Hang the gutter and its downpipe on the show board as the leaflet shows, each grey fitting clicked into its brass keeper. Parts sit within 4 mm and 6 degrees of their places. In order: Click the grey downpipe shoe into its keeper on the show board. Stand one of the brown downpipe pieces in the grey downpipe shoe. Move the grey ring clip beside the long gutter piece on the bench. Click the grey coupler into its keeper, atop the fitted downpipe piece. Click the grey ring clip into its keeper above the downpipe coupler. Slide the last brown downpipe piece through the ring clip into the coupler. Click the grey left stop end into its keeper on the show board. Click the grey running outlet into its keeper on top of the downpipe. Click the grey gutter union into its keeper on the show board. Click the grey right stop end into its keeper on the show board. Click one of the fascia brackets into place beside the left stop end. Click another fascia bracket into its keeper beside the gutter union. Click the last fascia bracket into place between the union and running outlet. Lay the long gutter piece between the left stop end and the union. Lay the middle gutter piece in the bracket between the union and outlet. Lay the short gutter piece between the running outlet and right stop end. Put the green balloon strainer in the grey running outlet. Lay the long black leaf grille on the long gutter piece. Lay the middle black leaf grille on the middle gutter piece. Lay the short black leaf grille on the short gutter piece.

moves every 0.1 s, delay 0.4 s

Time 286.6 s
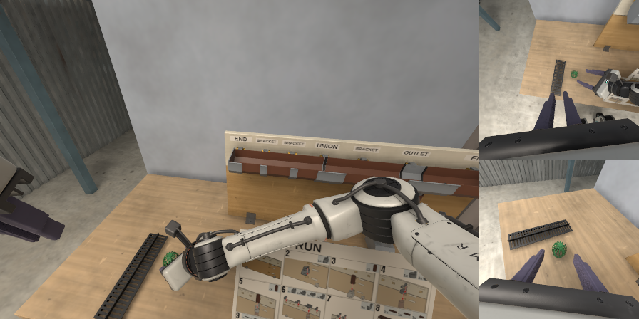C533 R454638326450576541564500577074e558560304 L422570298496594534599500512020e367528232

R485522512e479512492
R490515509
R494508505500500500474
R498505502
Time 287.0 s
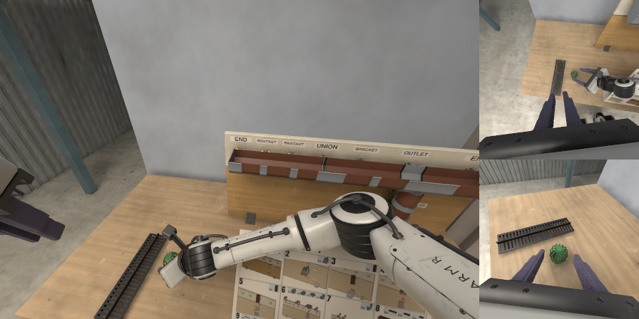C533 R447651332451577541564500577074e550567301 L422570298496594534599500512020e367528231

R499503501
hold
hold
hold
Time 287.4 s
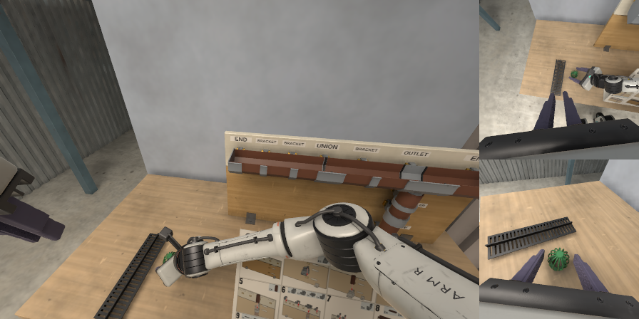C533 R443656336451577541564500577073e543570298 L422570298496594534599500512020e367528231

R500500500500500500496
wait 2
R500486500
R501471500
R506457501500501500500e513471512
R512449502499502500500e518465513
R520446502498503499500e523462512
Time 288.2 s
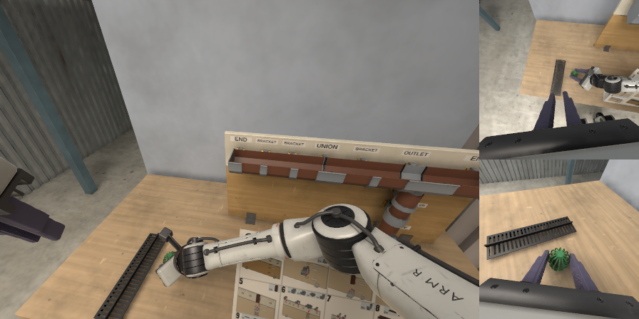C533 R443656335451577541564500577052e543571298 L422570298496594534599500512020e367528231

R529448502498504499500e530465509
R537453504498506499500e534466506
R543458505498507499500
R547462505498508498500
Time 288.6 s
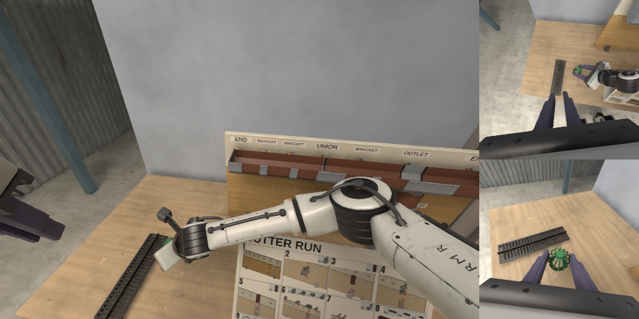C533 R447637336451577542566501575052e549560303 L422570298496594534599500512020e367528231

R549463505498508498500
R550464505498508498500e540473492
R550464505498509499500e538474489
R549464505498509499500e538476486
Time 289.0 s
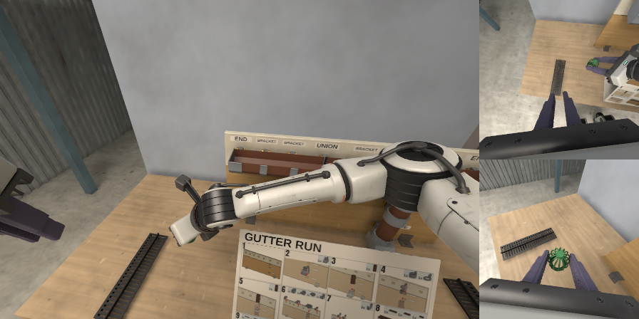C533 R464616338456579544572501569052e564545306 L422570298496594534599500512020e367528231

R549465505498508499500e537479483
R550464506499509498500
R551465506499509498500
R552466506499509499500
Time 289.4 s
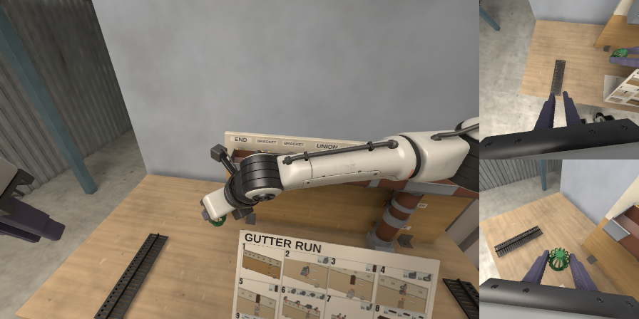C533 R485600340464580547581502559052e582534302 L422570298496594534599500512020e367528231

R553468506499509499500
R554471506499509499500e531491473
R555473506499510499500e530494472
R557476506500510499500e528500472
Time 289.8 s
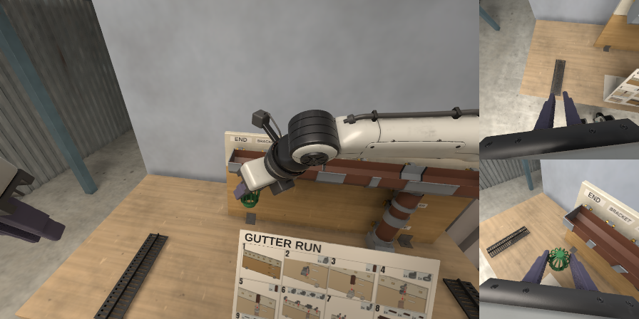C533 R507584342471581550587501549052e598526294 L422570298496594534599500512020e367528231

R558479506500510499500e526503472
R559482506500510499500e524505472
R559484507501511499500e521506473
R560487507502511499500
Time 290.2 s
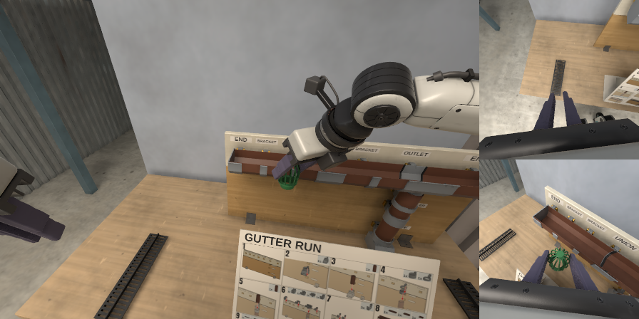C533 R531572345479582553593501536052e613523282 L422570298496594534599500512020e367528231

R561490506501511499500
R561491507501511500500
R561494507502510500500
R561495506502510499500
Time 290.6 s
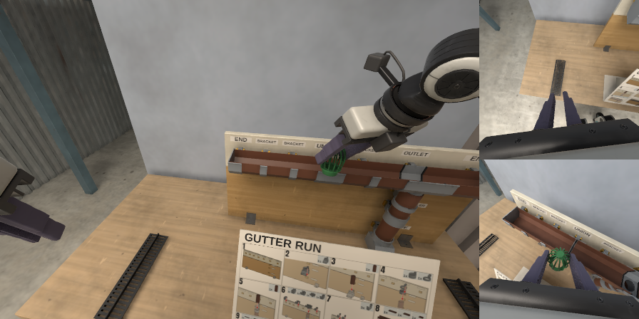C533 R557564348488582556598500521052e624525269 L422570298496594534599500512020e367528231

R561494506502511499500
R561494506503511500500
R559495506503510500500
R554499506503509499500
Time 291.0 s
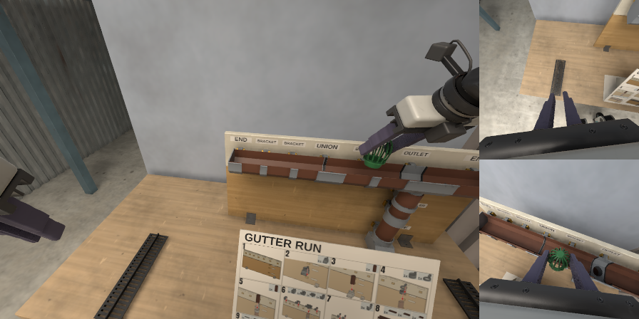C533 R585561351497580559600500506052e632531258 L422570298496594534599500512020e367528231

R545505505503508499500
R530513503502505500500
R516520501501503500500
R508517501
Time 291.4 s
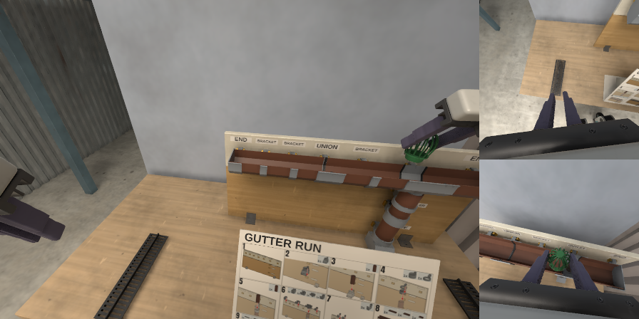C533 R611558354506578562600500490052e635536250 L422570298496594534599500512020e367528231

R502511501
R499506500
hold
R500501500
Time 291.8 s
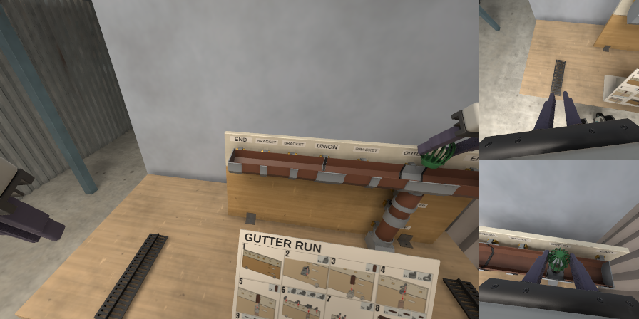C533 R623565355511577563599500483052e636539245 L422570298496594534599500512020e367528231

hold
hold
hold
R499506498499500501500
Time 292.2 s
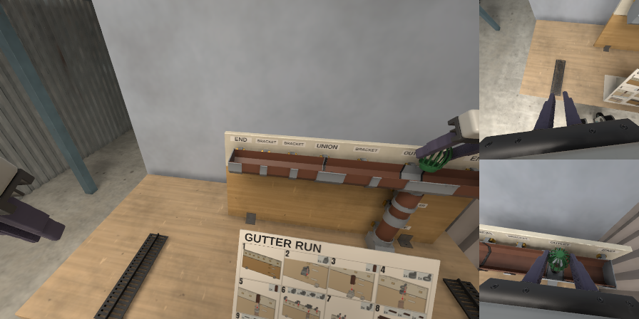C533 R623567355511577563599500483052e637540245 L422570298496594534599500512020e367528231

R499514497
R500519499499500500500
R500521500
R500522500
R500520500
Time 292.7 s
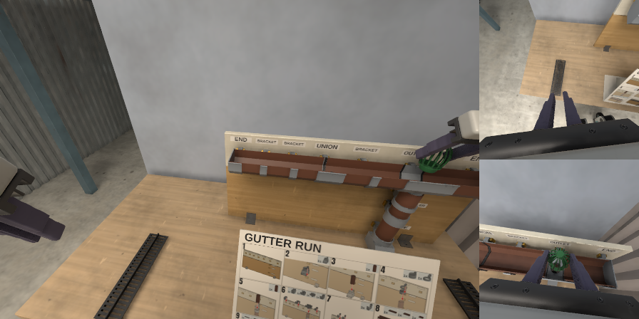C533 R623568355510577563599500483052e637540244 L422570298496594534599500512020e367528231

R500517499
R500513499
R500511500
R500509500
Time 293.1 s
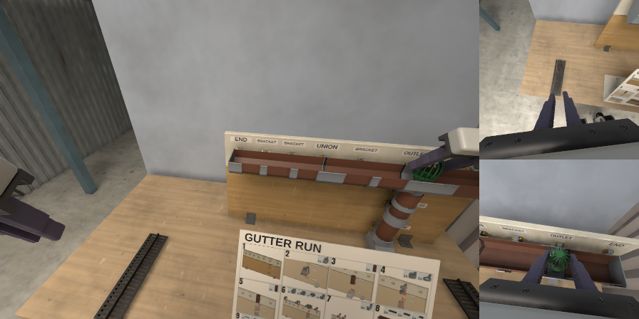C533 R623577355511578562599500483052e637541242 L422570298496594534599500512020e367528231

R500508499
R500505500
hold
hold
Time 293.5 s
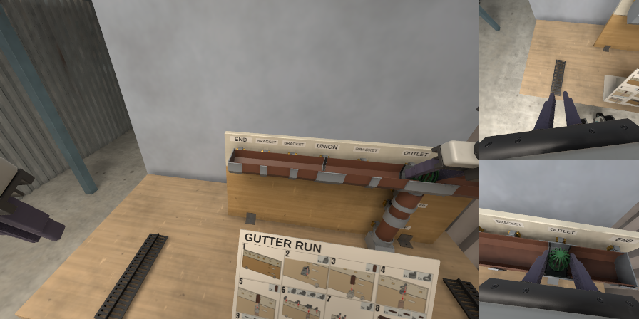C533 R623583355510577562599500483052e637542241 L422570298496594534599500512020e367528231

R500500499500500500518
hold
hold
hold
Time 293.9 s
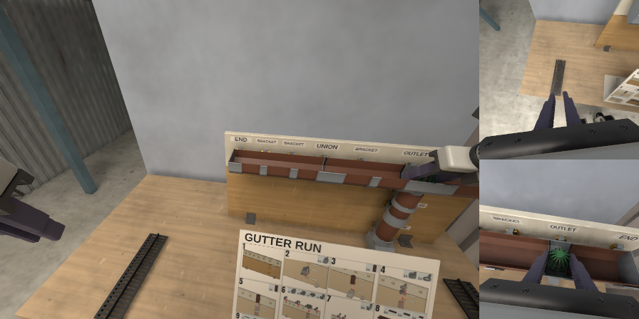C533 R623586355510578562599500483052e637542241 L422570298496594534599500512020e367528231

hold
hold
R500499501
hold
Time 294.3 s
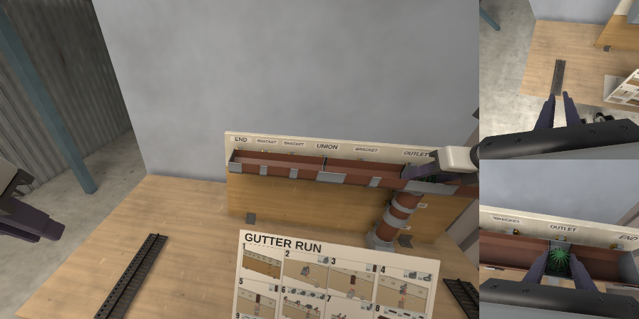C533 R623586354510577562599500483062e637542241 L422570298496594534599500512020e367528231

hold
hold
R498490492 L499508503499492497505
R496479483 L498518506498482493500
R492470474499500500500 L497527509498472490500
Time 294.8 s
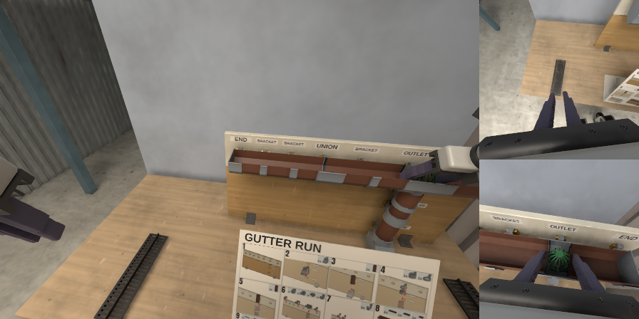C533 R623586354510578562599500483070e637542241 L422570298496594534599500512020e367528231

R486465468498499500500 L497534511497464488500
R477466465496497500500 L497539513496459487500
R469471465494496500500 L496541514496457487500
R460479467493496500500 L496541514496456488500e503506512
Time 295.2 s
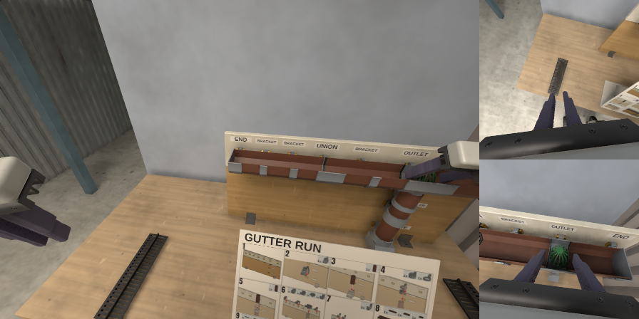C533 R622581351510577563599500483070e638543238 L421574299496595532597495525020e367529232

R453488469492495500500 L496541514496455489500e504506514
R449496473491493500500 L496541514496455490500e505509516
R446503477490492501500 L496541514496455491500e506510517
R444508480490492501500 L496541514496454492500e507511518
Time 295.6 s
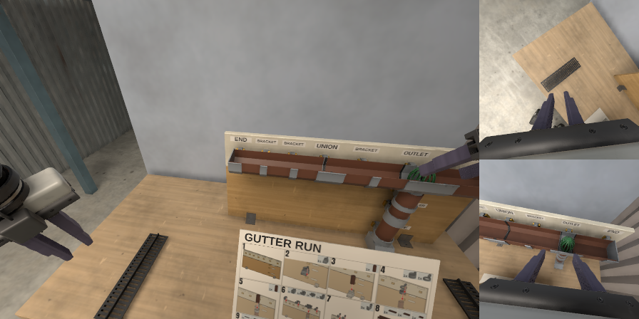C533 R611565334508581558599499487070e638543235 L420593305497597523556482581025e367533237

R445511483490492501500 L496541514496454493500e507512517
R450511485491493501500 L497541514496454494500e508514518
R457510486493494501500 L497540514496454495500e510514520
R466507489494495501500 L496539513496455496500
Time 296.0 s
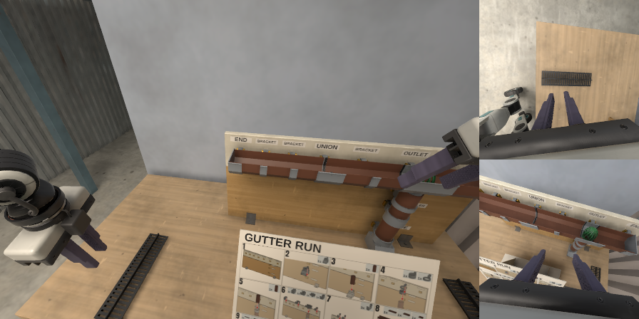C533 R588564323503588548600498498070e637539243 L418611312498599515489485598025e370536244

R474506492495496501500 L496539513496457497500
R482504495497497501500 L497538511497464498500
R489502497498498501500e498495504 L498536509498472499500
R495500498 L499532506499481500500
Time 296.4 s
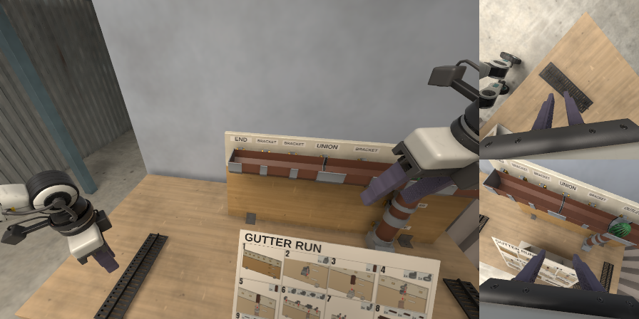C533 R568568316498593538600499507070e632533257 L416630318499600506427495568025e374542253

L499528503499489500500
R500500500 L499520501
L500512501501499500500
L500505500
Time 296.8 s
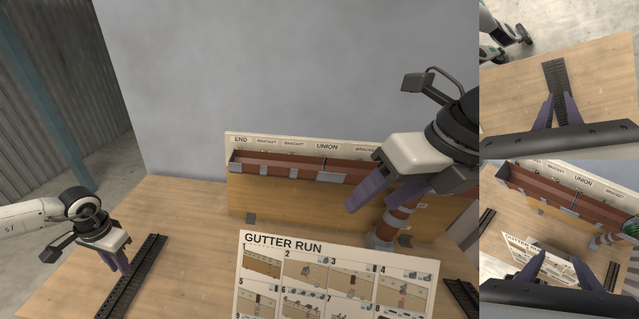C533 R561570314496594534599500511070e629530263 L415646322500600500403500524025e379550261

L500502500
hold
hold
hold
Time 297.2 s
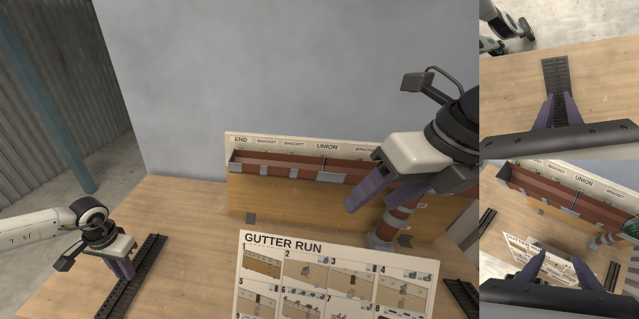C533 R561570314496594533599500511070e629530263 L415654323500600500402500517025e382555263

L500511499
L500522498
L500521498
L499512500500500500475
R500500500 L500506500
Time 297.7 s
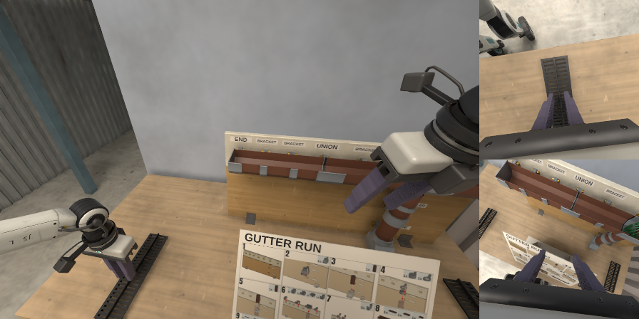C533 R561570314496594533599500511070e629530263 L415654323500600500402500518025e382555263

L500503500
hold
hold
L500500500
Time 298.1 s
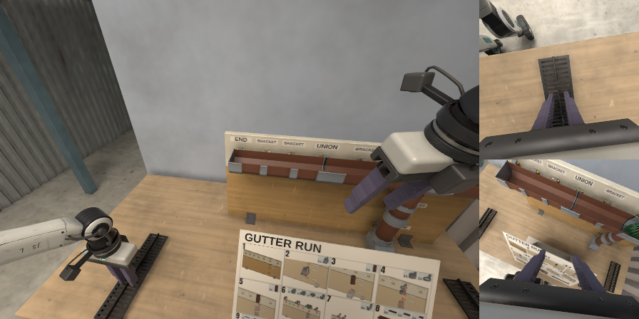C533 R561570314496594533599500511070e629530263 L414662322500600500402500517025e384559264

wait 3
L500487500
L500473500500502500500e494484498
L501459498500509500500
L501452493499518500500
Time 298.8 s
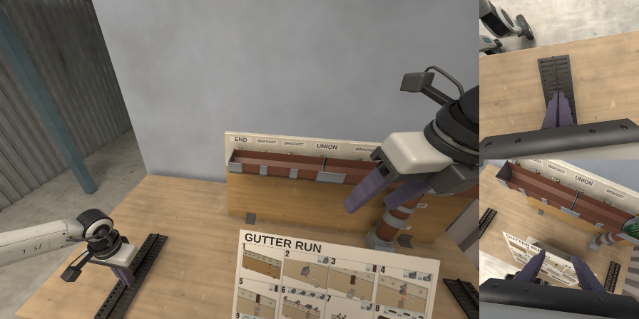C533 R561570314496594533599500511070e629530263 L414663322500600500402500518003e384559264

L501452489499529500500
L501457486499538500500
L502464485499542500500
L502471486499542500500
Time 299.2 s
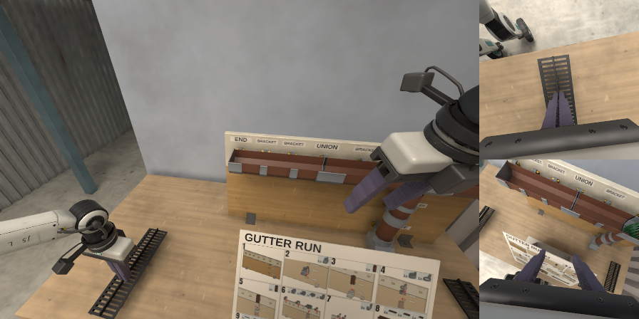C533 R561570314496594533599500511070e629530263 L415652322500600501403500524003e381553262

L502478487500539500500
Re500500500 L501482488500534500500e494490491
L501487490499528500500
L501491492499522500500
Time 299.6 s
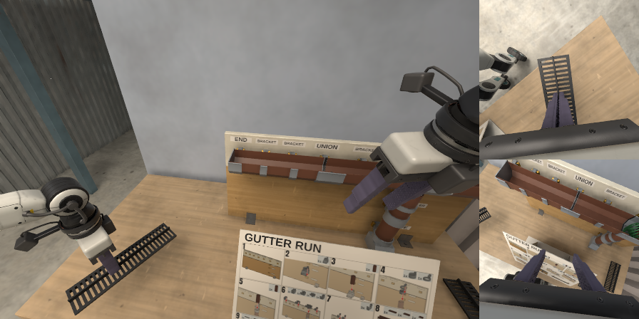C533 R561570314496594533599500511070e629530263 L415633316500600500428500570003e376545256

L501494495500514500500
L500496497500508500500
hold
L500499500500501500500
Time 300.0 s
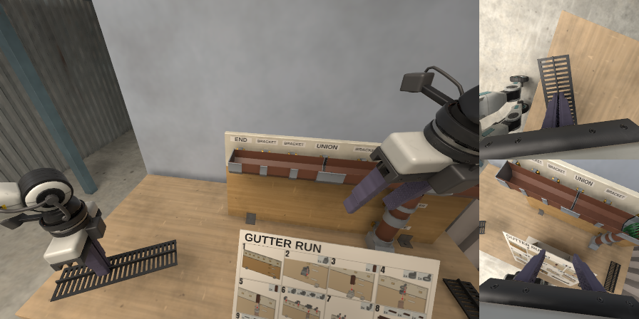C533 R561570314496594533599500511070e629530263 L416625312500600500469499595003e373541252

L501500500
hold
hold
hold
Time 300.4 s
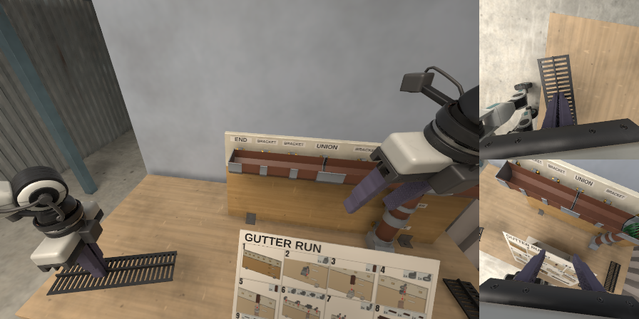C533 R561570314496594533599500511070e629530263 L416623309499600500488500599003e372541250

B498500495
B493500482
R501500499 B487500464
L501498500500501500500 B482501449
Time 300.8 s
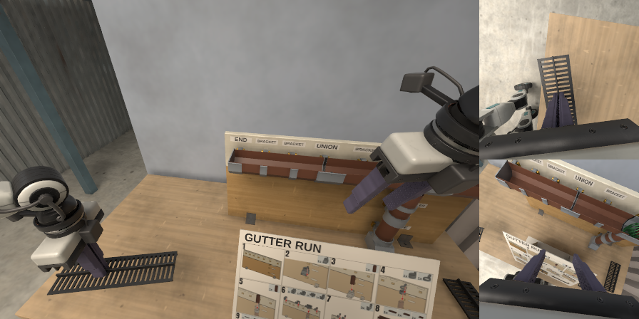C533 R561570314496594533599500511070e629530263 L416623309499600500488500599003e372541250

B479501442
L500500500 B480501444
B483501452
B488501467
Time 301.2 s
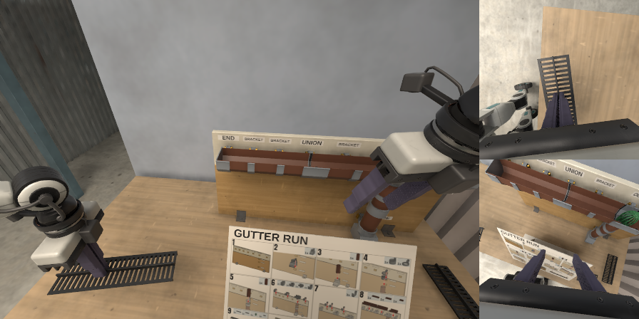C533 R561570314496594533599500511070e629530263 L416623309500600500488500599003e373541250

B495500485
R499500501 L499500500 B508500496
B523500497
L499501502 B538500494
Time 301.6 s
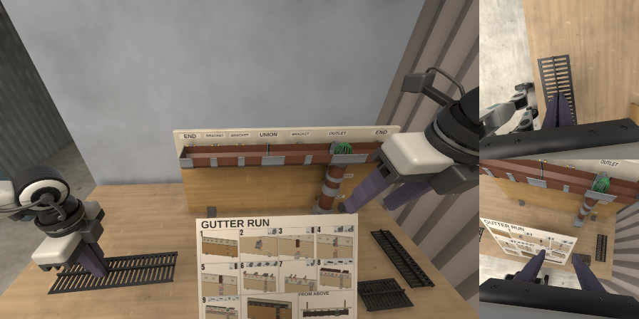C533 R561570314496594534599500511070e628530265 L416623310499600500489500599003e372541250

B548500492
B552499491
B550499490
B541500492
